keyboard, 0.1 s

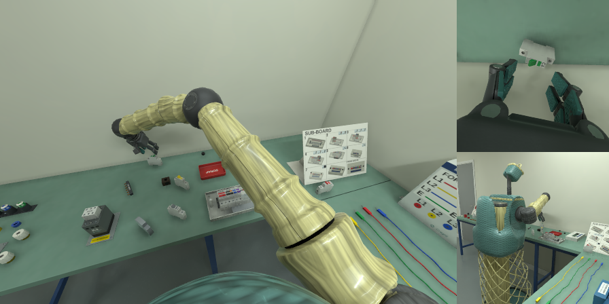R -467 550 716, 5 89 45, -100 1 8, 68. Base. Camera 675, 0 62 78, 100 0 0

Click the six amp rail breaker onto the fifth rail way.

> d1
